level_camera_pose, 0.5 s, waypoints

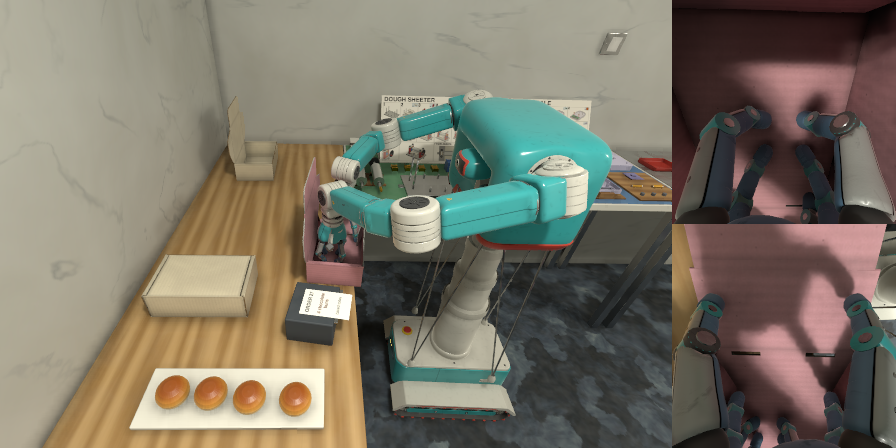R 36 667 903, -3 100 1, 65 3 -76, 126, tips 0 -73 123, 73 0 123, 0 72 124, -71 0 124. L 5 677 775, -1 100 1, -75 0 -66, 36, tips 0 25 123, 25 0 123, 0 -25 123, -25 0 123. Base. Camera 692, 2 59 81, 100 -3 0
R509667476497600501565503424126t500500500i500500500m500500500r500500500 L501669444499600501425500434036t500500500i500500500m500500500r500500500 B500500500

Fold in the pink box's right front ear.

R509667488497600501565503424103t500516499i484500500m500485499r515500499 L502673443500600501425500434061t500513504i513500504m500488503r494500501
